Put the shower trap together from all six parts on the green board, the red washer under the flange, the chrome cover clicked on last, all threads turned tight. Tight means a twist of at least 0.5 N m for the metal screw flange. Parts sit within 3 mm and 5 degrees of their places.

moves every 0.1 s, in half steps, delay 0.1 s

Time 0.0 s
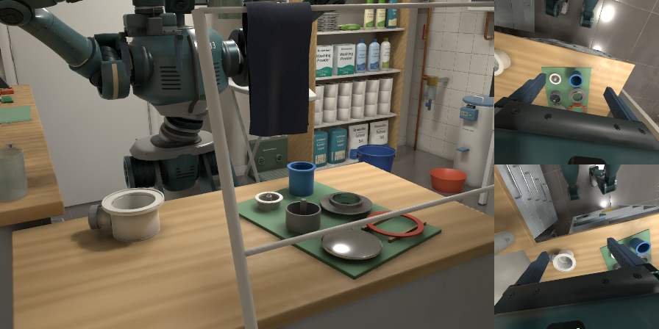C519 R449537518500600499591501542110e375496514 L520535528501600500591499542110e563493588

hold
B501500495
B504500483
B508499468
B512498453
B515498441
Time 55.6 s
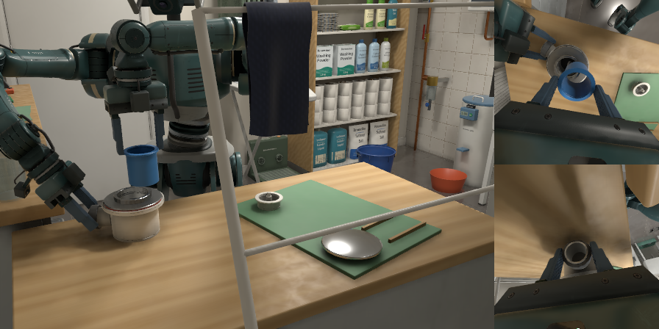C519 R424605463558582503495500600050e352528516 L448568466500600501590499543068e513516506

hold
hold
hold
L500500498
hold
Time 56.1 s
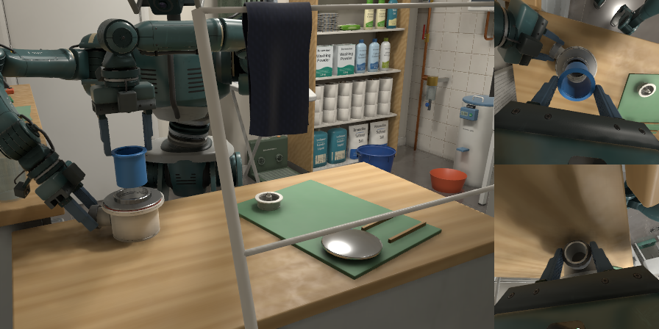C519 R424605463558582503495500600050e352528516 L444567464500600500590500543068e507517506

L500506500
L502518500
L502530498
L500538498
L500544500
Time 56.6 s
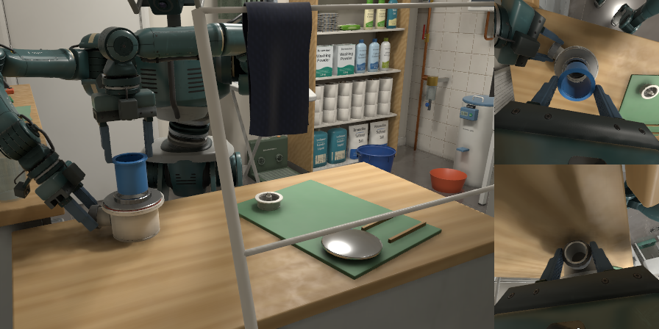C519 R424605463558582503495500600050e352528516 L445572464500600500590500543068e507518505

L502546500
L502550500
L500550500
L500544500
L500534500
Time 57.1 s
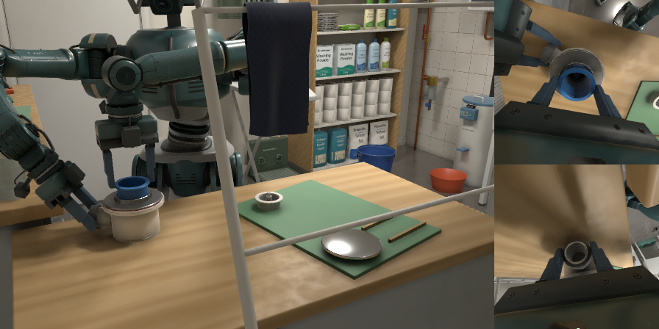C519 R424605463558581503495500600050e352528516 L444585464500600500590500543068e508525504

L502524500
hold
hold
L502504500500500500516
hold
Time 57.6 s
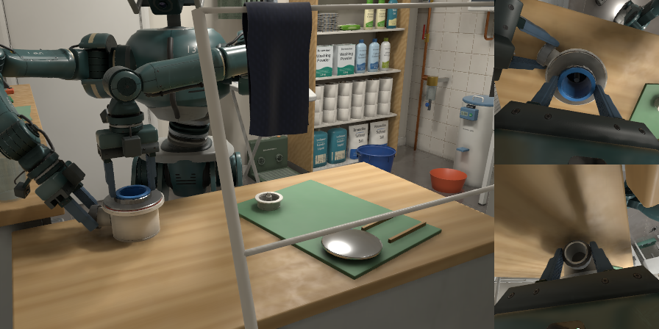C519 R424605463558581503495500600050e352528516 L444589464500600500590500543068e508527503

hold
hold
L500494500
L502474502
L512454504
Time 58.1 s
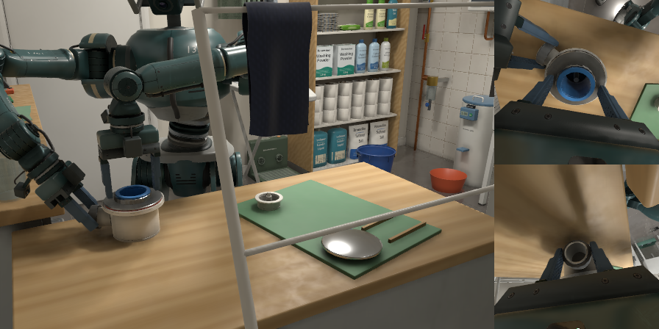C519 R424605463558581503495500600050e352528516 L445588464500600500590500543084e508527503

L540456512
L570472521
L586492527e592480513
L592510529e594486519
L596518531e594498523
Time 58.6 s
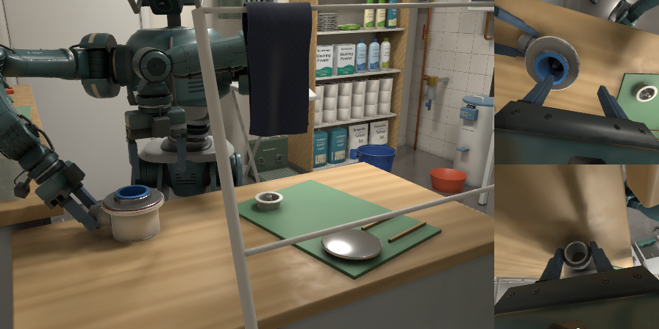C519 R424605463558581503495500600050e352528516 L461581469500600500590500543084e523521505

L594518531
L596518531
L596518529
L594518529
L594518529
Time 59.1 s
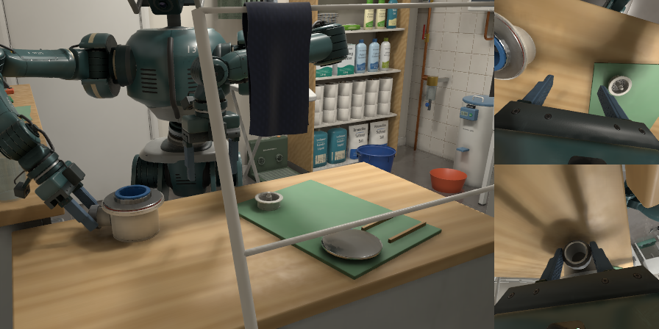C519 R424605463558581503495500600050e352528516 L487586477500600500590501543084e549522514

L594518529
L590518529e567508557
L582516527
L568512521
L540508512
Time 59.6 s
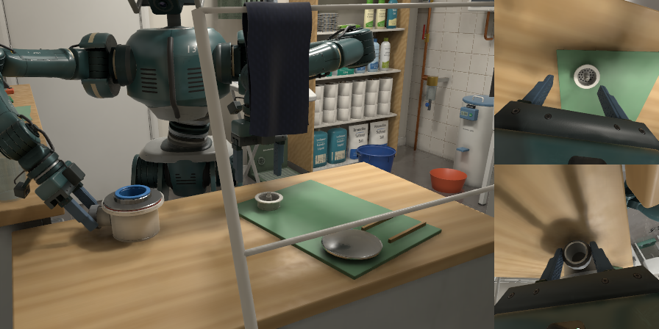C519 R424605463558581503495500600050e352528516 L511591485499600500590501543084e569526530

L514504504
hold
hold
L502526504500500500460
L504548506500500500460
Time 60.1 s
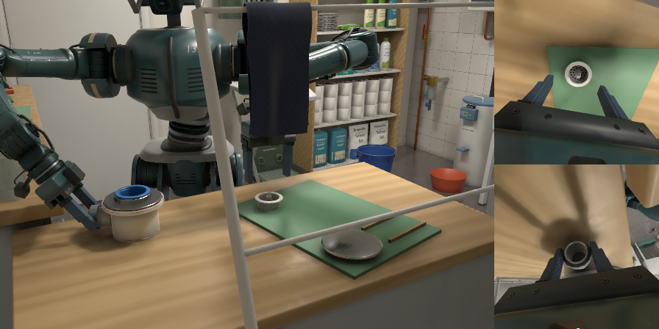C519 R424605463558581503495500600050e352528516 L514592486500600500590500543084e572527534

L504550506500500500460
L500536502500500500460
L500520500500500500462
hold
hold
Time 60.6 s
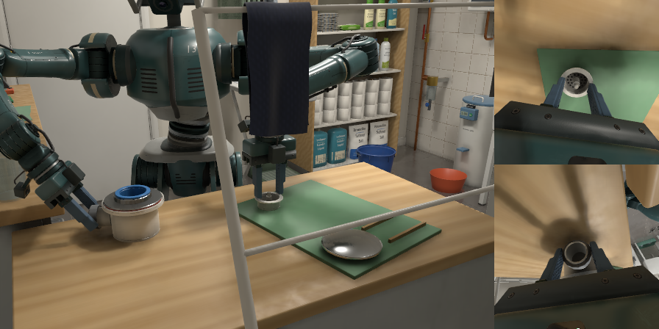C519 R424605463558581503495500600050e352528516 L515602487500600500591500542039e572531533

hold
L500498500500500500493
hold
L500500500500500500493
hold
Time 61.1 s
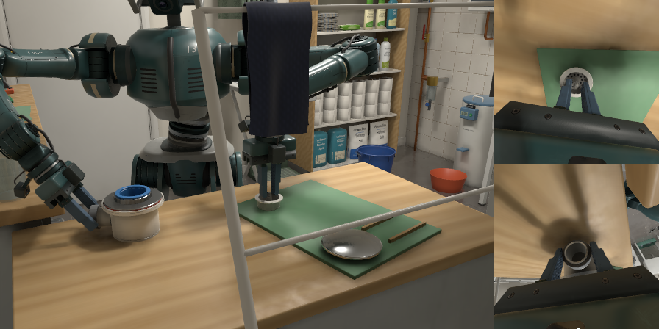C519 R424605463558581503495500600050e352528516 L515602487500600500591500542014e572531533

L500500500500500500496
hold
L500500500500500500497
hold
L500496500
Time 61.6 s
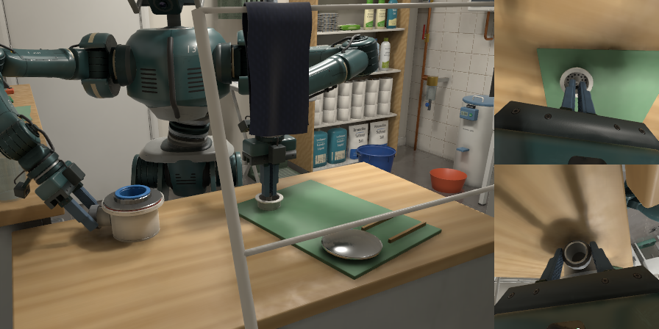C519 R424605463558581503495500600050e352528516 L515602487500600500591500542007e572531533

L498472500
L494444498
L476426492e488464492
L454420485
L432432477
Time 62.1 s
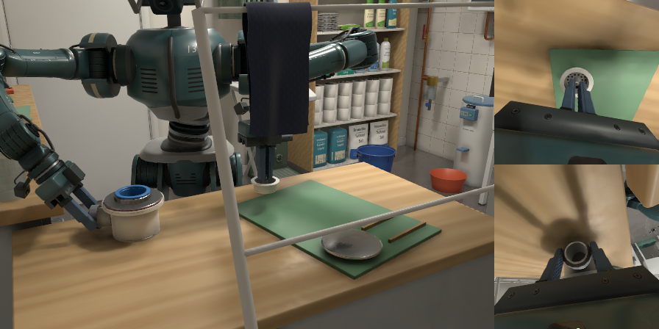C519 R424605463558581503495500600050e352528516 L511589486500600500590500543007e571527533

L414450471
L402468469
L398480467e413478441
L398488467e409482447
L396492465
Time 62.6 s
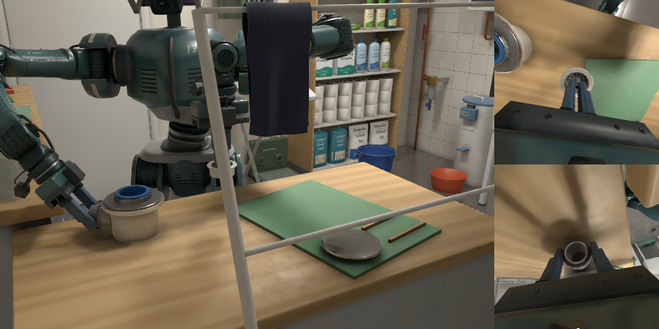C519 R424605463558581503495500600050e352528516 L486578478500600500590500543007e553519518

L396494465
L398496467
L398494465
L398494465
L408496469
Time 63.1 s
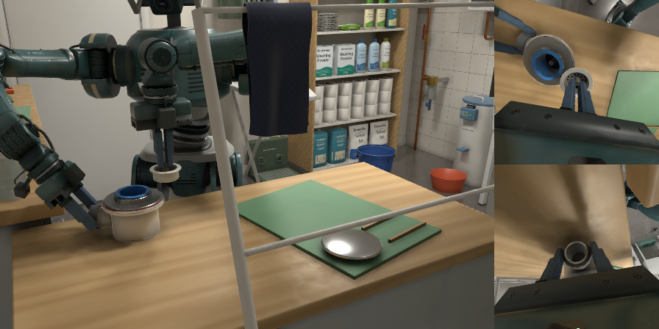C519 R424605463558581503495500600050e352528516 L458576468500600501590500543007e526519507

L424496475498500500500
L454496485
hold
L502500498
hold
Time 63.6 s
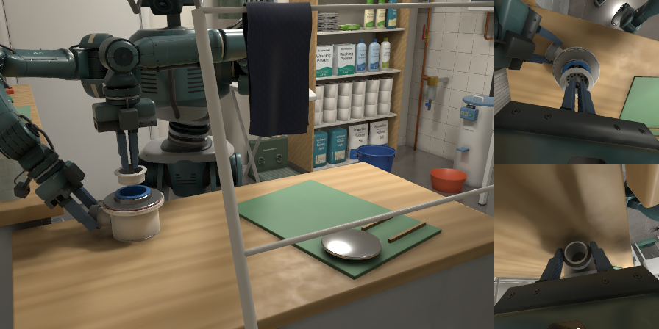C519 R424605463558581503495500600050e352528516 L444576464500600500590500543007e507521505

hold
hold
L502514498
L502528498
L500536498
L500538498
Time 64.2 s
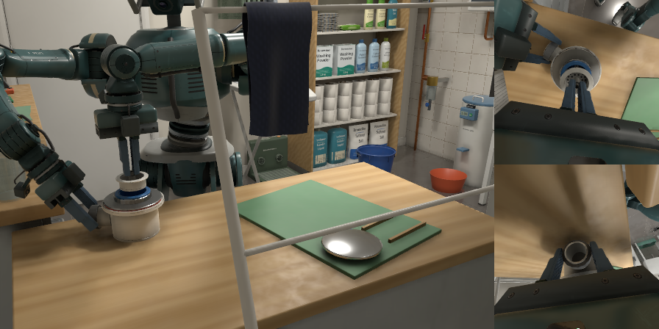C519 R424605463558581503495500600050e352528516 L445580463500600500590500543007e508522504

L500536500e500510498
L502530500
L502516500
hold
hold
L502506500500500500540
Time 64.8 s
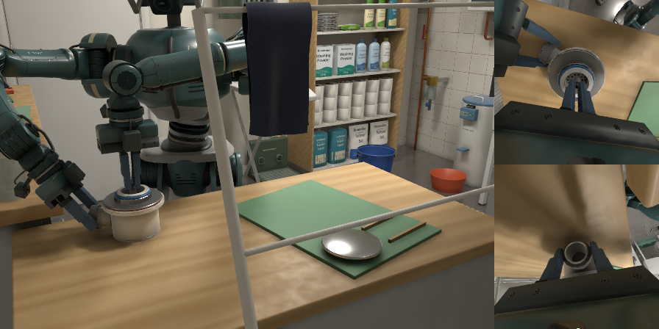C519 R424605463558581503495500600050e352528516 L445586463500600500590500543007e508525504

L502506500500500500540
L502506500500500500540
L498502500500500500540
L498502500500500498540
L500500500500500500540
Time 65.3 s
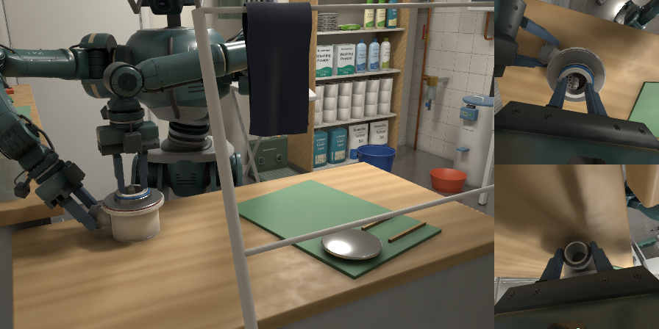C519 R424605463558581503495500600050e352528516 L445587463500600500590500543038e508525504

L500498500500500500540
L500498500500500500540
L500500500500500500540
L500500500500500500540
L500500500
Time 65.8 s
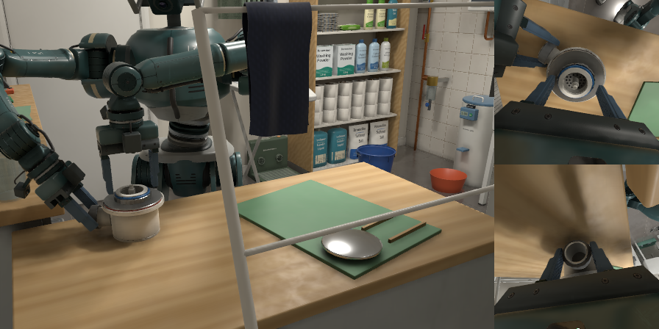C519 R424605463558581503495500600050e352528516 L445587463500600500590500543083e508525504

hold
hold
hold
hold
hold
L502484500
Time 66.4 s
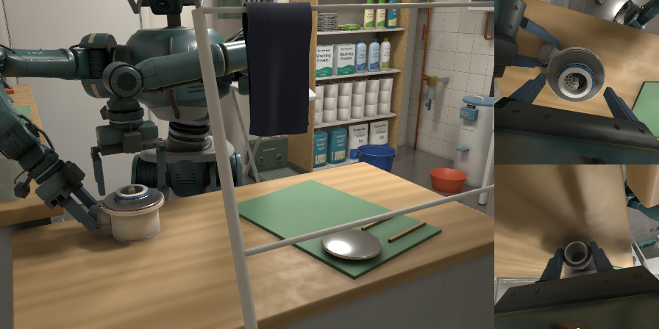C519 R424605463558581503495500600050e352528516 L445587463500600500590500543110e508525504

L504458498
L524448494500496500500
L558458485500490500500
L586480479500484500500
L600502475500482500500
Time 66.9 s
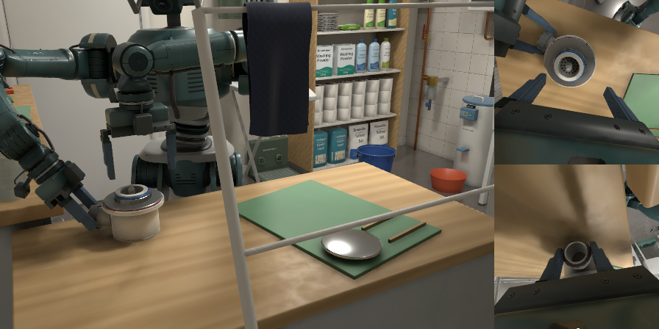C519 R424605463558581503495500600050e352528516 L453577461500600500588500547110e513521505

L602518475500482500500
L604524475502482500500
L604524475502482500500
L604522475500482500500e560506515
L602522475500482500500
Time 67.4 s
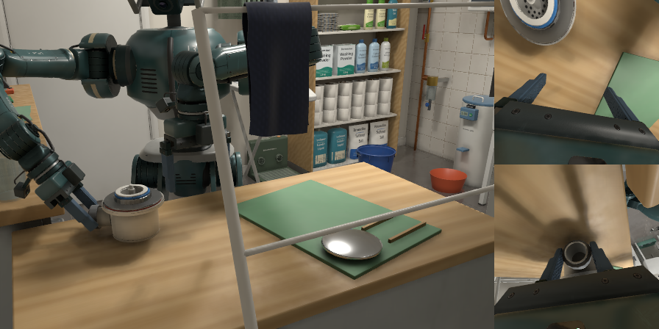C519 R424605463558581503495500600050e352528516 L482582455500600500579500562110e533523507

L602522475500482498500
L602522475500484498500
L602522473500484500500
L604522473500482500500
L606524475498480500500
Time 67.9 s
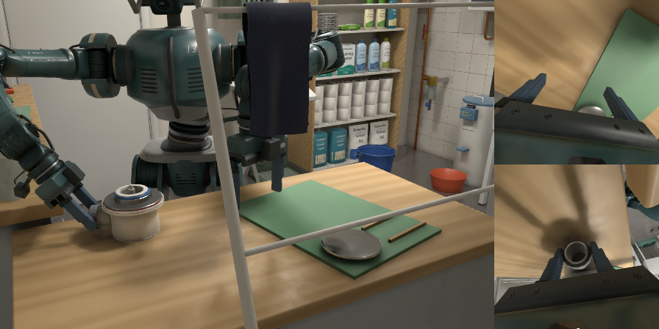C519 R424605463558581503495500600050e352528516 L510588448500600501567500574110e546526512

L602524475498482500500
L602522475500484498500
L596520475500484498500
L586518479500484500500
L562512485500488500500
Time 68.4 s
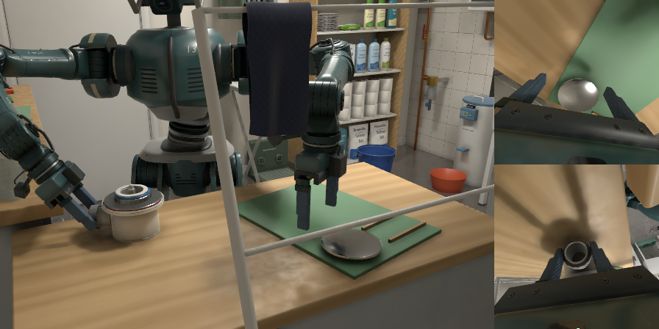C519 R424605463558581503495500600050e352528516 L537594442500600500554500584110e552532515

L526506494
L504500498
hold
hold
L502520504
L504540508
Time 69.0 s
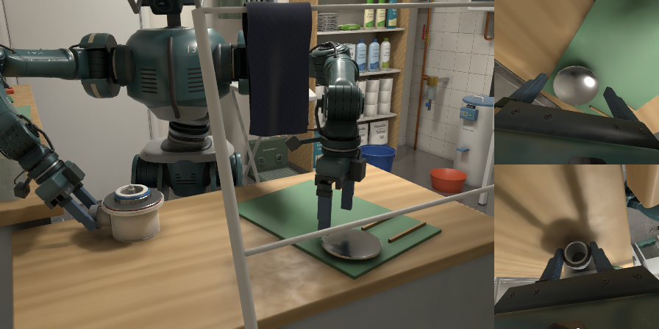C519 R424605463558581503495500600050e352528516 L543595440500600500551500586110e552534514

L504546508
L500540504
L500532502e498508500
L502524500
L506512496
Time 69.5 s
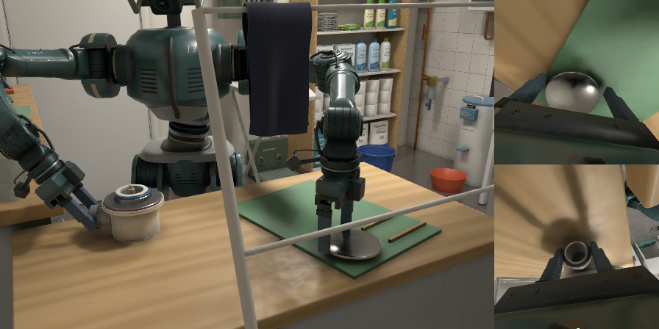C519 R424605463558581503495500600050e352528516 L544605442500600501551500586110e553538515

L512506492
hold
hold
hold
L502498500498500500493
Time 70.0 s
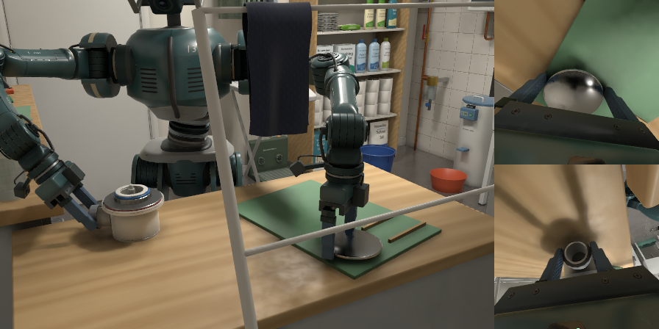C519 R424605463558581503495500600050e352528516 L545608441500600501551500586110e552539514

hold
hold
L500500500500500500493
L498486500
L498462500
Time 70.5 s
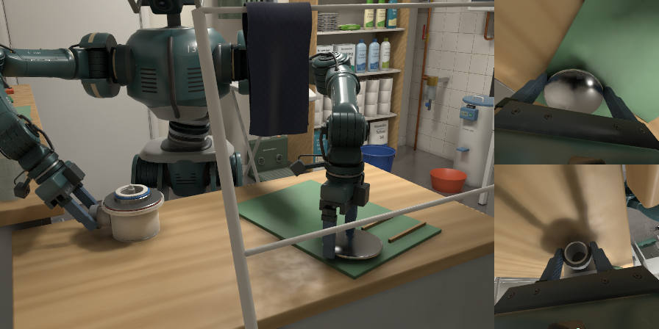C519 R424605463558581503495500600050e352528516 L546608441500600500551500586107e553539515

L488436502
L472422506
L450424513
L430436519502500500500
L414454523
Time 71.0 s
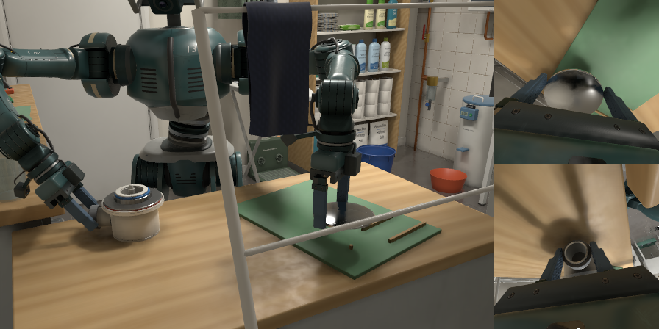C519 R424605463558581503495500600050e352528516 L539591442500600499551501586107e554531516

L404468525
L402480525e480478492
L402488525e474480488
L402492525e470486486
L400492525e466488484
